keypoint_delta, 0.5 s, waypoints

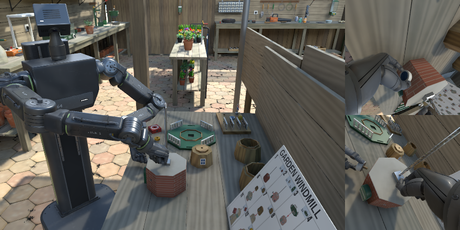R -54 562 778, 0 100 0, 90 0 43, 0, tips 29 54 86, 18 36 53, 4 34 54, -8 32 49, -19 32 46. L -96 615 902, 65 0 -76, -1 -100 0, 16, tips 13 -20 104, 13 -59 105, 5 -38 53, -8 -35 47, -18 -35 43. Base. Camera 676, 0 42 91, 100 1 0

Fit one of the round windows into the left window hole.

R500500500t500500500i500500500m500501500r500500500l501499500 L500501499497515498497485498t501486497i502513497m500500500r500500500l500501501 B500500500
